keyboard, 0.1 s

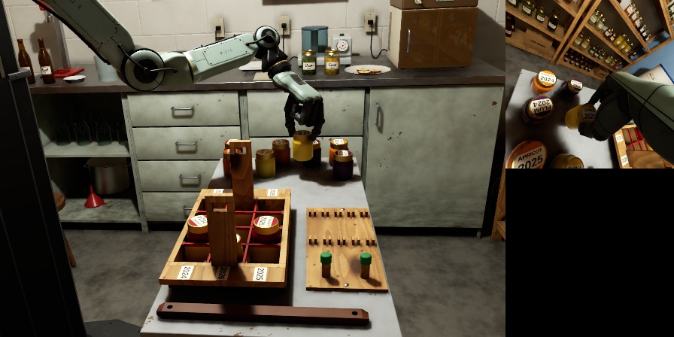R 116 402 1207, -8 99 -10, 80 0 -60, 27, tips 20 25 148, 20 87 150, 8 54 76, -13 51 68. Base. Camera 531, -2 38 92, 100 5 0

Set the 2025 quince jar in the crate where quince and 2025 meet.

> a1 r7 s17 x15
